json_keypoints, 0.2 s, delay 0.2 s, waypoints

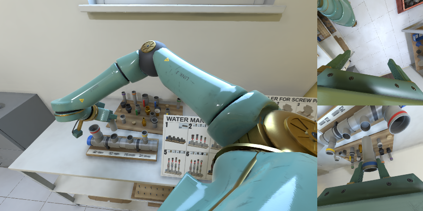R 549 -198 239, 28 -59 -76, 90 45 -2, 36. L 212 580 529, 0 0 -100, 0 100 0, 110. Base. Head -46 40. Camera 106 -61 644, 53 -55 -64, -72 -70 0
{"right": {"points": [515.4, -127.8, 330.8, 523.5, -210.7, 239.9, 573.7, -185.7, 238.9]}, "left": {"points": [212.8, 580.1, 648.9, 212.4, 645.3, 529.0, 212.4, 515.3, 528.8]}, "base": [0.0, 0.0, 0.000], "head": [-0.800, 0.698]}

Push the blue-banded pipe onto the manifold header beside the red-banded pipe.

{"right": {"points": [515.1, -110.2, 318.8, 526.6, -190.9, 227.7, 568.4, -170.9, 227.0]}, "left": {"points": [212.1, 579.9, 649.2, 212.0, 644.9, 529.2, 212.0, 514.9, 529.2]}, "base": [-0.5, -0.3, 0.000]}
